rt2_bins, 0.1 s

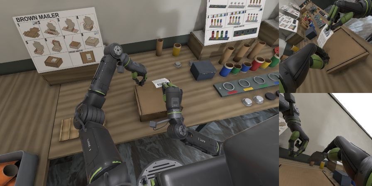R 456 -15 186, 94 -2 -34, 33 -21 92, 0, tips 14 41 125, 17 51 125, 6 45 63, -10 43 55, -22 42 50. L 533 88 141, -14 0 -99, 2 100 0, 0, tips 16 -44 123, 23 -53 125, 6 -49 125, -10 -41 60, -22 -40 55. Base. Camera 82 173 686, 58 -10 -81, -21 -98 -3

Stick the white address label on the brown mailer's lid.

0 128 128 128 128 128 128 255 128 128 128 128 128 128 128 128 128 128 128 128 128 128 128 128 128 128 128 128 128 255 128 128 128 128 128 128 128 128 128 128 128 128 128 128 128 128 128 128
